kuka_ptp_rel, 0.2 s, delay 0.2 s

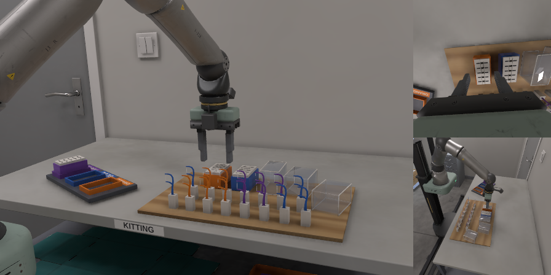R joints 49 43 34 90 -28 55 -7, 555 -246 76, 0 0 -100, 2 -100 0, 56. Torso joints 521. Base. Camera -343 -639 359, 88 41 -23, 41 -91 -5

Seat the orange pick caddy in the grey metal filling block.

; hold
